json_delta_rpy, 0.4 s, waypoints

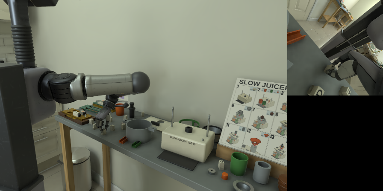R 293 -187 869, 0 0 -100, -95 31 0, 6, tips 13 25 105, 13 52 105, 5 37 61, -8 34 54. Base. Camera -548 -673 1331, 91 30 -28, 32 -95 2

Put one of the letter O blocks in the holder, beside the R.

{"arm": {"position": {"x": 0.4, "y": 1.0, "z": 11.3}, "grip": 0.00, "thumb": {"thumb_x": 0.9, "thumb_y": 15.2, "thumb_z": -4.2}, "index": {"index_x": 2.0, "index_y": -13.6, "index_z": -4.6}, "middle": {"middle_x": 0.0, "middle_y": 0.0, "middle_z": -4.2}, "ring": {"ring_x": 0.0, "ring_y": 0.0, "ring_z": -3.2}}, "base": {"forward": 0.0, "left": -0.1, "turn_left": 0.0}}
